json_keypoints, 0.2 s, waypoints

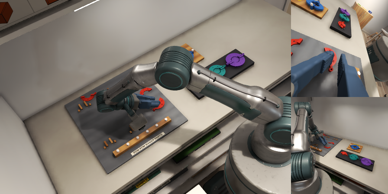R 495 195 58, -23 -80 -55, -96 12 24, 16. Base. Camera -143 602 1074, 54 -30 -78, -60 -79 -11
{"arm": {"points": [522.5, 291.2, 124.5, 512.0, 192.9, 54.1, 477.1, 197.1, 62.8]}, "base": [0.0, 0.0, 0.000]}

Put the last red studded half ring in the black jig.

{"arm": {"points": [486.8, 258.3, 152.8, 513.2, 190.0, 55.6, 476.4, 174.3, 65.4]}, "base": [0.6, -0.1, 0.000]}
